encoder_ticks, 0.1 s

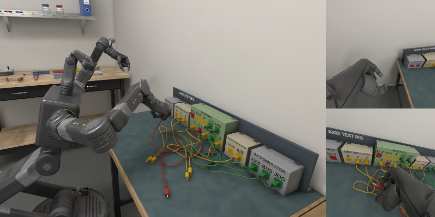R joints 131 61 -91 114 82 -72 76, 551 -208 104, 8 36 -93, 98 -22 0, 1, tips 18 36 105, 18 59 107, 7 45 63, -10 43 56, -22 42 51. L joints 150 70 -77 108 97 -99 77, 447 309 273, 21 -43 -88, -89 -45 0, 14, tips 15 -26 125, 15 -67 125, 6 -43 74, -10 -40 66, -21 -39 60. Torso joints 118. Base. Camera 262 -1150 531, 28 89 -35, 96 -30 2
3535,2737,1016,3341,2984,1223,2915,1,18,36,105,18,59,107,7,45,63,-10,43,56,-22,42,51,3753,2844,1176,3275,3150,918,2923,14,15,-26,125,15,-67,125,6,-43,74,-10,-40,66,-21,-39,60,118,0,0,2048

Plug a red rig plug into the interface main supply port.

3567,2653,970,3317,2892,1122,3159,0,19,48,98,21,45,99,7,45,62,-11,43,56,-21,41,51,3755,2843,1178,3273,3150,916,2923,14,15,-26,124,15,-67,125,6,-43,74,-10,-40,66,-21,-40,59,117,0,0,2048
